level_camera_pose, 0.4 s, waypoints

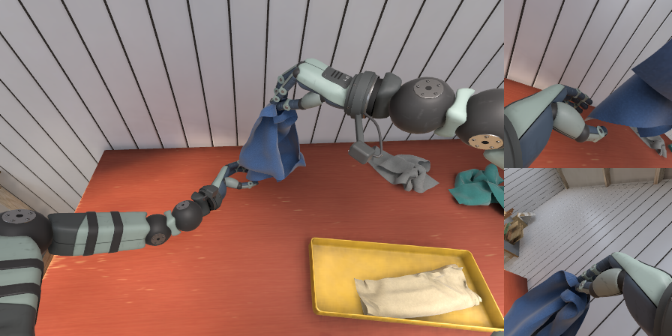R 47 244 353, -60 71 37, -60 -71 38, 0, tips 12 31 106, 18 44 106, 2 42 106, -10 39 102. L -2 518 409, 96 17 23, 23 0 -97, 46, tips 13 -10 104, 18 -69 105, 4 -69 105, -10 -69 102. Base. Head -3 50. Camera 1530, 0 77 64, 100 0 0
R512561338440571537440429538000t500500500i500500500m500500500r500500500 L500629352596517523523500403046t500500500i500500500m500500500r500500500 B500500500 E500500

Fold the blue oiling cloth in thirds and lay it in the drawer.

Rt506544472i496473485m503486492r501494496 L501629352596517523524500403044t500498500i500502500m500502500r500502500
